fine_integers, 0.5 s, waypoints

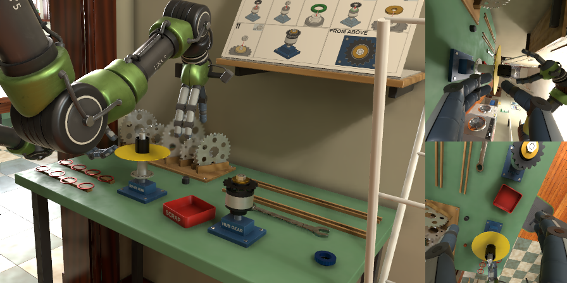R 583 12 201, 0 0 -100, -79 -61 0, 126, tips 0 -75 146, 12 74 147, -12 74 147. L 472 219 114, 56 -81 -16, 6 -15 99, 15, tips 0 17 145, 12 -15 146, -12 -15 146. Base. Camera 50 -757 435, 58 76 -28, 80 -60 5
58306,1218,20058,28207,-13795,-24,12610,0,-7486,14559,1151,7366,14673,-1152,7366,14673,47218,21887,11393,16812,4971,4711,1523,0,1713,14491,1151,-1522,14634,-1152,-1517,14628,0,0,0

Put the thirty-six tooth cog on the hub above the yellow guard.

58315,1203,20053,28197,-13791,-31,12610,0,-7483,14560,1151,7361,14675,-1152,7361,14675,52297,27561,14775,21829,3206,6779,1587,0,1752,14489,1152,-1557,14631,-1151,-1552,14625,11,11,1
